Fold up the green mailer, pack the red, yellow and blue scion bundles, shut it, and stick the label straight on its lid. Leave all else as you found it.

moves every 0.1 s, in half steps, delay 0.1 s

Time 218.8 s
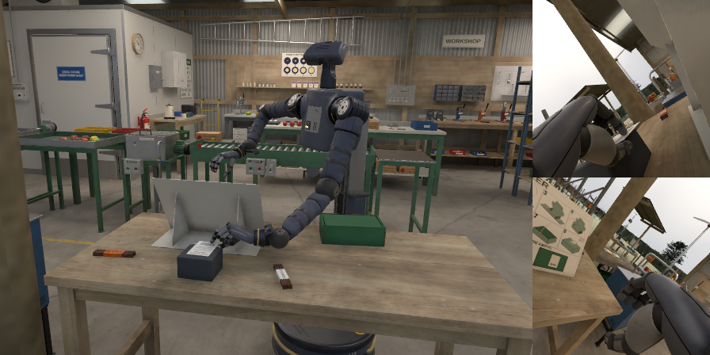C513 R449603721460587470432450446052t515513624i521580625m504580625r487580621l472582609e506534815 L461632565418557498557582502000t515465625i516442626m506456574r490460566l479461559e565595615

Lt500495500i500501500
Lt500495500
Lt500498499i501506498
Lt501495498i502512497m500500498r500500499l500500499
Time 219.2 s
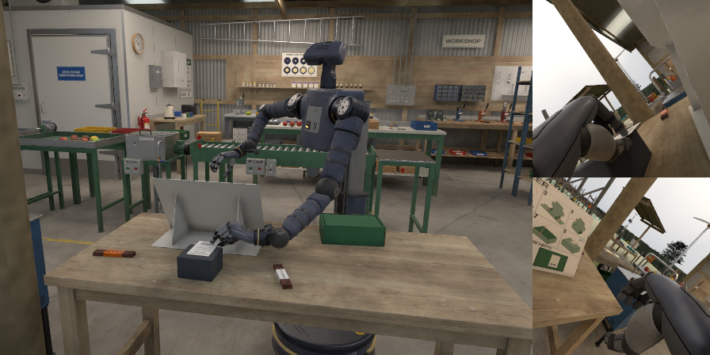C513 R449603721460587470432450446052t515513624i521580625m504580625r487580621l472582609e506534815 L461632565418557498557582502000t515459625i516443626m506456575r490460566l479461559e565595615

Lt501492496i503516495m500500497r500500497l501500497
Lt501491496i502516494m500500497
Li502515495m500500497r500500497l501499497
Lm500500497r500500497l501500498
